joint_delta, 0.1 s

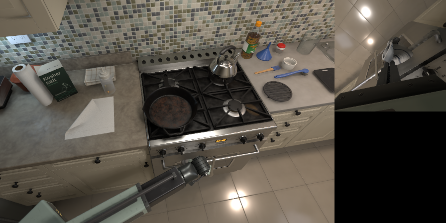R joints 26 136 13 -77 -45, 715 -265 835, 30 10 -95, -30 96 0, 4. Torso joints 579. Camera 325 -352 1857, 48 35 -80, 58 -82 -1

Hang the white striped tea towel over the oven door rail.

R499501498499501496 T472
